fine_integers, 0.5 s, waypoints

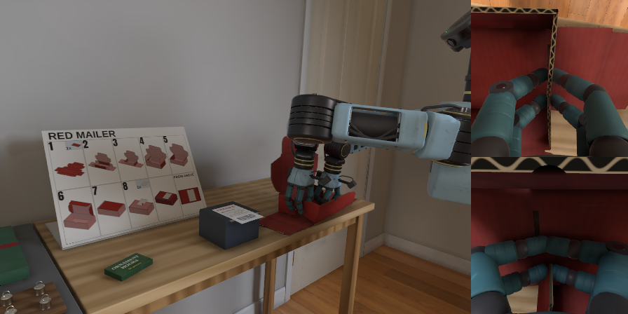R 444 -77 -8, 12 0 -99, 4 100 0, 0, tips 18 -7 104, 19 3 102, -19 5 105, -19 -9 105. L 452 116 33, 6 0 -100, 5 100 0, 0, tips 18 7 131, 19 -8 131, -19 -7 130, -19 7 130. Base. Camera 11 989 361, 62 -77 -18, -78 -63 4
44427,-7671,-751,636,30214,32,0,1846,-650,10402,1857,323,10179,-1857,541,10483,-1857,-853,10482,45220,11583,3266,700,30763,-53,0,1800,675,13072,1857,-777,13067,-1857,-746,13043,-1857,690,13050,0,0,0

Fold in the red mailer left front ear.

44491,-7654,-1682,596,30184,8,0,1857,-204,10153,1857,-288,9942,-1857,-361,9773,-1857,162,9739,45390,11638,998,698,30539,-37,0,1902,273,12872,1857,-121,12810,-1857,-154,12839,-1857,97,12845,3,0,-2
